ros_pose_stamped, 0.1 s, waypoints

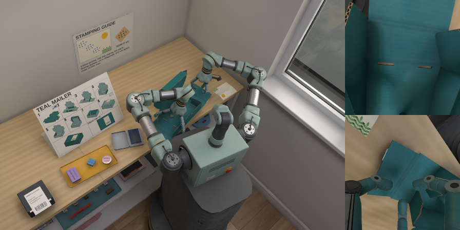R 486 -237 908, -6 12 -99, -42 90 13, 40, tips 0 -28 133, 24 14 132, -24 14 132. L 367 12 866, 0 22 -98, 45 87 19, 142, tips 0 110 127, 95 -55 129, -95 -55 129. Base. Camera -522 665 2360, 49 -36 -79, -46 -88 11
right_pose: {position: {x: 0.4863, y: -0.2375, z: 0.9083}, orientation: {x: 0.219, y: -0.973, z: -0.066, w: 0.015}}
right_gripper: {position: 0.0397}
right_thumb: {thumb_x: 0.0000, thumb_y: -0.0278, thumb_z: 0.1325}
right_index: {index_x: 0.0245, index_y: 0.0137, index_z: 0.1323}
right_middle: {middle_x: -0.0241, middle_y: 0.0137, middle_z: 0.1323}
left_pose: {position: {x: 0.3674, y: 0.0119, z: 0.8658}, orientation: {x: -0.233, y: -0.966, z: -0.106, w: 0.026}}
left_gripper: {position: 0.1421}
left_thumb: {thumb_x: 0.0000, thumb_y: 0.1095, thumb_z: 0.1268}
left_index: {index_x: 0.0950, index_y: -0.0553, index_z: 0.1288}
left_middle: {middle_x: -0.0954, middle_y: -0.0549, middle_z: 0.1286}
base: {forward: 0.0000, left: 0.0000, turn_left: 0.000}

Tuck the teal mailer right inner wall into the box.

right_pose: {position: {x: 0.4994, y: -0.2556, z: 0.8983}, orientation: {x: 0.219, y: -0.973, z: -0.066, w: 0.015}}
right_gripper: {position: 0.0399}
right_thumb: {thumb_x: 0.0000, thumb_y: -0.0272, thumb_z: 0.1322}
right_index: {index_x: 0.0246, index_y: 0.0141, index_z: 0.1328}
right_middle: {middle_x: -0.0240, middle_y: 0.0142, middle_z: 0.1329}
left_pose: {position: {x: 0.3657, y: 0.0172, z: 0.8538}, orientation: {x: -0.229, y: -0.962, z: -0.136, w: 0.057}}
left_thumb: {thumb_x: 0.0000, thumb_y: 0.1082, thumb_z: 0.1270}
left_index: {index_x: 0.0947, index_y: -0.0551, index_z: 0.1294}
left_middle: {middle_x: -0.0762, middle_y: -0.0447, middle_z: 0.1428}
base: {forward: 0.0000, left: -0.0001, turn_left: 0.000}
